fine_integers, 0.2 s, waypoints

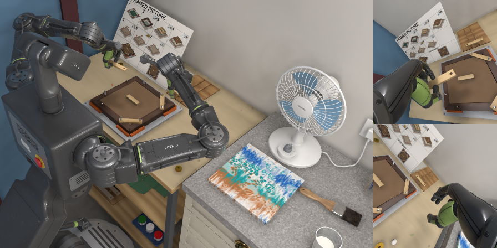R 491 -37 227, 0 0 -100, 94 34 0, 33, tips 15 23 124, 23 71 125, 6 71 125, -10 40 66, -21 39 60. L 413 241 226, 0 0 -100, -94 -35 0, 7, tips 17 -31 106, 18 -61 108, 6 -45 62, -10 -43 56, -22 -41 51. Base. Camera -346 -830 1191, 54 47 -70, 71 -70 8
49138,-3747,22705,18016,25720,12,3346,1460,2265,12398,2314,7118,12502,637,7106,12489,-971,4030,6568,-2102,3880,5959,41302,24088,22559,-25782,17935,-20,689,1743,-3144,10640,1788,-6122,10805,624,-4544,6246,-1006,-4297,5576,-2184,-4141,5090,0,0,0

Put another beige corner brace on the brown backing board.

49149,-3789,22697,18022,25718,39,3371,1477,2184,12403,2313,7204,12507,633,7191,12492,-973,4030,6529,-2157,3868,5962,41312,24058,22562,-25775,17928,2,0,1707,-3624,10362,1906,-5402,10407,628,-4467,6324,-1018,-4325,5555,-2112,-4052,5158,3,4,145
